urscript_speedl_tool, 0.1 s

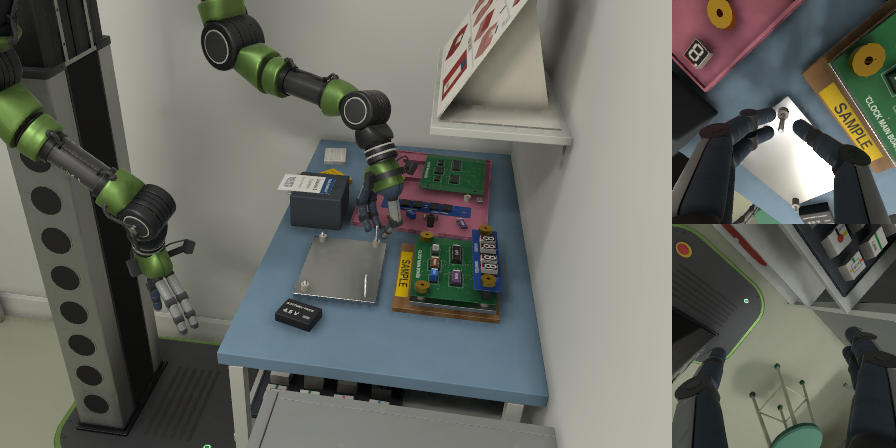R -307 781 972, 23 96 -17, 60 -28 -75, 126, tips 0 -75 146, 12 74 147, -12 74 147. L 94 647 1082, -4 100 5, 57 7 -82, 19, tips 0 18 145, 12 -17 146, -12 -18 146. Base. Camera 1503, 1 51 86, 100 -2 0

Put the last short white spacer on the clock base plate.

speedl(in_tool([0.000, 0.000, 0.000, 0.00, 0.00, 0.00]), a=5) # right
rq_move(0) # right
set_thumb([0.000, 0.000, 0.000]) # right
set_index([0.000, 0.000, 0.000]) # right
set_middle([0.000, 0.000, 0.000]) # right
speedl(in_tool([0.009, -0.007, -0.063, 0.00, 0.00, 0.00]), a=5) # left
rq_move(213) # left
set_thumb([0.000, 0.005, 0.010]) # left
set_index([0.000, 0.000, 0.000]) # left
set_middle([0.000, 0.000, 0.000]) # left
set_base([0.000, 0.000, 0.00])
